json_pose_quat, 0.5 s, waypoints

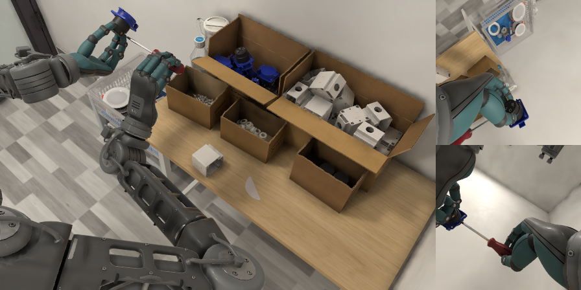R 505 -84 1021, 99 11 0, -1 8 100, 18, tips 15 31 123, 22 64 125, 4 63 124, -13 62 121. L 504 87 1021, 92 4 39, -39 -1 92, 27, tips 14 -26 124, 24 -68 125, 6 -68 125, -11 -44 56. Base. Camera 91 -573 1579, 46 39 -80, 65 -76 0
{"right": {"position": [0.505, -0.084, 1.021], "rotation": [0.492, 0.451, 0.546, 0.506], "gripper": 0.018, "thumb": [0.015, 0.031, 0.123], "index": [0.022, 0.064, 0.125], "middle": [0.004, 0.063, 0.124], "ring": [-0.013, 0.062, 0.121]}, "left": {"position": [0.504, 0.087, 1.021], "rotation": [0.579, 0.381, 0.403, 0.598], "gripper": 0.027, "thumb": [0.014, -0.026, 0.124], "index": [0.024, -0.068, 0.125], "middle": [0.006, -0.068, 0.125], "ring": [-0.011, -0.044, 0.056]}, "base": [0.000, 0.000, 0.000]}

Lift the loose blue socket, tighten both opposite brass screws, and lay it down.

{"right": {"position": [0.505, -0.183, 1.022], "rotation": [0.492, 0.451, 0.547, 0.505], "gripper": 0.003, "thumb": [0.018, 0.060, 0.111], "index": [0.021, 0.045, 0.118], "middle": [0.004, 0.056, 0.121], "ring": [-0.012, 0.058, 0.120]}, "left": {"position": [0.505, 0.085, 1.024], "rotation": [0.598, 0.270, 0.536, 0.532], "gripper": 0.012, "thumb": [0.016, -0.047, 0.118], "index": [0.022, -0.056, 0.122], "middle": [0.006, -0.058, 0.122], "ring": [-0.011, -0.043, 0.056]}}
